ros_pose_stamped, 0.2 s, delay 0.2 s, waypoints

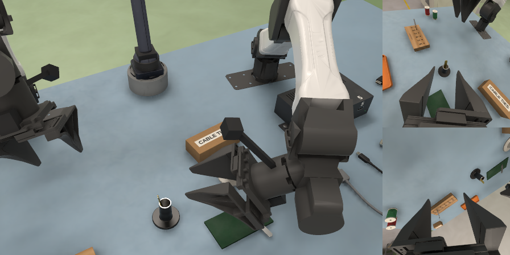R 294 -225 121, 38 21 -90, 18 94 30, 75. L 424 -25 118, -35 -76 -55, -90 44 -2, 50. Camera 782 -158 594, -69 24 -69, 33 95 1
right_pose: {position: {x: 0.2945, y: -0.2247, z: 0.1212}, orientation: {x: 0.117, y: 0.968, z: 0.131, w: 0.182}}
right_gripper: {position: 0.0750}
left_pose: {position: {x: 0.4239, y: -0.0251, z: 0.1178}, orientation: {x: 0.464, y: -0.748, z: 0.258, w: 0.397}}
left_gripper: {position: 0.0497}

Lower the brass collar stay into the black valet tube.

right_pose: {position: {x: 0.2945, y: -0.2246, z: 0.1212}, orientation: {x: 0.116, y: 0.968, z: 0.131, w: 0.182}}
left_pose: {position: {x: 0.4277, y: -0.0191, z: 0.1263}, orientation: {x: 0.463, y: -0.749, z: 0.262, w: 0.395}}
